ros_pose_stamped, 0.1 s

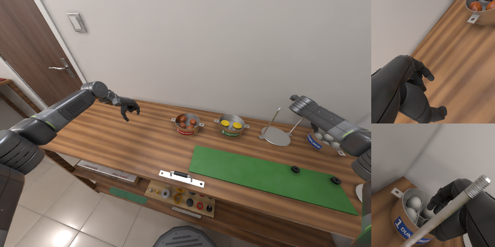R 476 -731 101, -9 -41 -91, -17 -89 42, 18, tips 15 30 124, 21 63 125, 4 64 125, -13 64 122, -28 66 109. L 671 226 98, 0 0 -100, -76 65 0, 35, tips 15 -12 124, 15 -81 125, 6 -43 74, -10 -40 66, -21 -39 60. Base. Head -6 39. Camera 111 -11 538, 73 -8 -68, -10 -99 1
right_pose: {position: {x: 0.4756, y: -0.7308, z: 0.1014}, orientation: {x: 0.972, y: -0.093, z: -0.025, w: 0.215}}
right_gripper: {position: 0.0184}
right_thumb: {thumb_x: 0.0148, thumb_y: 0.0302, thumb_z: 0.1242}
right_index: {index_x: 0.0209, index_y: 0.0634, index_z: 0.1251}
right_middle: {middle_x: 0.0039, middle_y: 0.0636, middle_z: 0.1251}
right_ring: {ring_x: -0.0127, ring_y: 0.0643, ring_z: 0.1219}
right_little: {little_x: -0.0277, little_y: 0.0665, little_z: 0.1093}
left_pose: {position: {x: 0.6711, y: 0.2258, z: 0.0979}, orientation: {x: 0.416, y: -0.909, z: -0.001, w: 0.000}}
left_gripper: {position: 0.0355}
left_thumb: {thumb_x: 0.0147, thumb_y: -0.0120, thumb_z: 0.1243}
left_index: {index_x: 0.0148, index_y: -0.0814, index_z: 0.1254}
left_middle: {middle_x: 0.0064, middle_y: -0.0435, middle_z: 0.0742}
left_ring: {ring_x: -0.0096, ring_y: -0.0399, ring_z: 0.0659}
left_little: {little_x: -0.0209, little_y: -0.0391, little_z: 0.0597}
base: {forward: 0.0000, left: 0.0000, turn_left: 0.000}
head: {pan: -0.102, tilt: 0.683}

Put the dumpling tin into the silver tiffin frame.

right_pose: {position: {x: 0.4768, y: -0.7319, z: 0.0865}, orientation: {x: 0.972, y: -0.092, z: -0.023, w: 0.217}}
right_gripper: {position: 0.0186}
right_thumb: {thumb_x: 0.0146, thumb_y: 0.0303, thumb_z: 0.1242}
right_index: {index_x: 0.0209, index_y: 0.0636, index_z: 0.1252}
right_middle: {middle_x: 0.0040, middle_y: 0.0633, middle_z: 0.1254}
right_little: {little_x: -0.0276, little_y: 0.0662, little_z: 0.1093}
left_pose: {position: {x: 0.6709, y: 0.2259, z: 0.0977}, orientation: {x: 0.416, y: -0.909, z: -0.001, w: 0.001}}
left_thumb: {thumb_x: 0.0147, thumb_y: -0.0121, thumb_z: 0.1243}
left_index: {index_x: 0.0148, index_y: -0.0816, index_z: 0.1254}
left_middle: {middle_x: 0.0064, middle_y: -0.0435, middle_z: 0.0737}
left_ring: {ring_x: -0.0097, ring_y: -0.0399, ring_z: 0.0659}
left_little: {little_x: -0.0207, little_y: -0.0391, little_z: 0.0598}
base: {forward: 0.0000, left: 0.0001, turn_left: 0.000}
head: {pan: -0.103, tilt: 0.683}
